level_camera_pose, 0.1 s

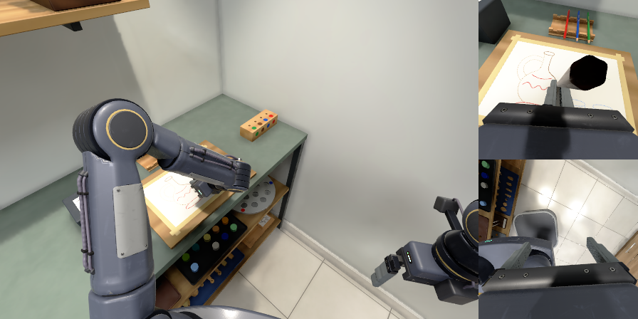R 320 461 127, 0 100 0, 98 0 -20, 110. L -148 586 480, -64 63 44, 56 0 83, 6. Base. Camera 627, 0 71 71, 100 0 0
R580615282500600500598500480110 L463647370436563544556500583006 B500500500

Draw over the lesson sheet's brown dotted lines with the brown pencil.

L465647369437564544557500582000
